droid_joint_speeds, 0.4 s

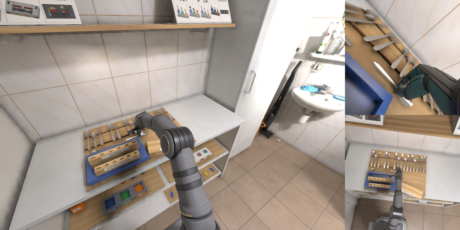R joints 16 46 20 71 -22 29 10, 667 -21 24, 0 0 -100, 100 -2 0, 0, tips 15 31 105, 14 47 106, 5 37 59. Torso joints 450. Base. Head -30 35. Camera 15 115 620, 71 -41 -57, -50 -86 0

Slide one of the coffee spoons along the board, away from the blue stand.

[0.28, -0.03, 0.10, 0.15, 0.05, -0.28, -0.24, 1.00, 0.000, 0.000, 0.000, 0.000, 0.000, 0.000, 0.000, 0.000, 0.000, 0.000, 0.000, 0.000, 0.000, 0.00, 0.00]
